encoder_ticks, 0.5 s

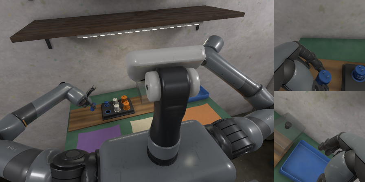R joints 15 79 15 129 75 -91 39, 499 -344 291, 0 0 -100, 100 0 0, 96, tips 17 -13 122, 29 106 124, 6 107 125, -18 107 121. L joints 57 79 -58 105 -118 57 -91, 606 217 108, 15 -39 -91, -84 -54 9, 10, tips 16 -27 123, 25 -64 125, 6 -44 64, -13 -42 57. Torso joints 587. Base. Camera -110 88 715, 78 -18 -61, -25 -97 -4
2216,2942,2214,3512,2897,1011,2489,96,17,-13,122,29,106,124,6,107,125,-18,107,121,2695,2951,1394,3238,704,2692,1014,10,16,-27,123,25,-64,125,6,-44,64,-13,-42,57,587,0,0,2048

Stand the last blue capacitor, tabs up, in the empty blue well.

2216,2942,2213,3512,2897,1011,2489,96,17,-13,122,29,106,124,6,107,125,-18,107,121,2609,2956,1428,3298,668,2524,1170,0,19,-37,120,24,-54,122,6,-45,63,-13,-43,56,587,0,0,2048
